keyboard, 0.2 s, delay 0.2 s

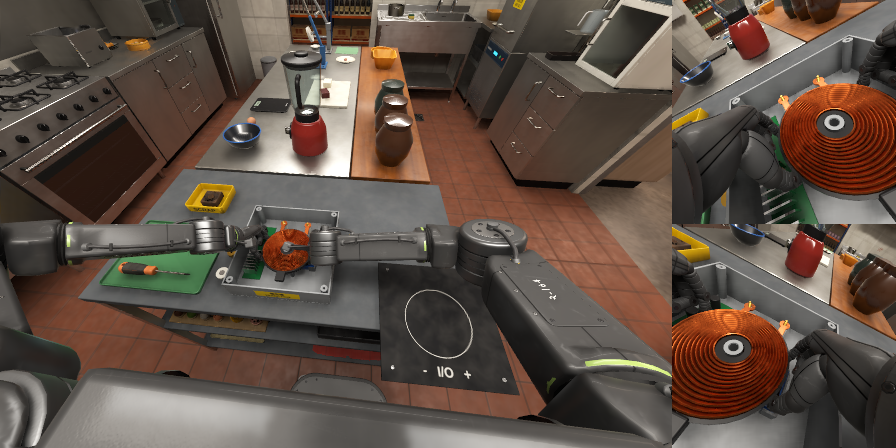R -74 568 344, -31 95 -3, 12 7 99, 32, tips 7 9 104, 11 71 105, 6 36 61, -8 34 55, -18 33 49. L -210 569 357, 28 96 -9, -6 -8 -100, 33, tips 8 -8 104, 11 -70 105, 5 -36 61, -9 -33 55, -18 -33 49. Base. Head 6 52. Camera 623, 0 78 62, 100 0 0

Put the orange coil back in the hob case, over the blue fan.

R> d8 r14 s1 z6 thumb 0 -5 -1 index 0 5 0 middle 0 0 1 little 1 0 1 L> a8 r15 z6 thumb 0 4 -1 index 0 -6 -1 ring 0 1 2 little 0 0 1
